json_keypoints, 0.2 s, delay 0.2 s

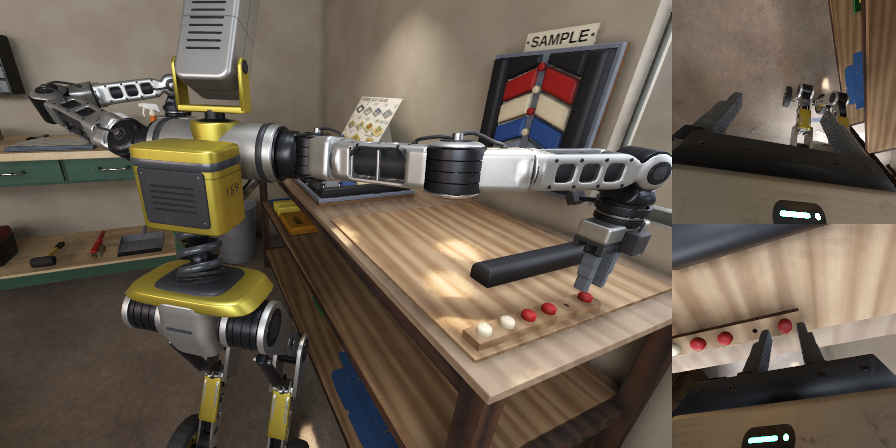R -29 -761 63, 0 0 -100, 57 -82 0, 36. L 302 296 158, 0 0 -100, 0 -100 0, 110. Base. Camera -599 -400 364, 90 18 -39, 21 -98 3
{"right": {"points": [-28.6, -761.9, 182.8, -44.5, -738.4, 62.8, -12.6, -784.5, 62.7]}, "left": {"points": [301.9, 296.2, 277.8, 301.9, 231.1, 157.8, 301.9, 361.1, 157.7]}, "base": [0.0, 0.0, 0.000]}

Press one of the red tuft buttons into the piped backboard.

{"right": {"points": [-27.6, -763.1, 164.6, -43.5, -739.6, 44.7, -11.6, -785.7, 44.6]}}
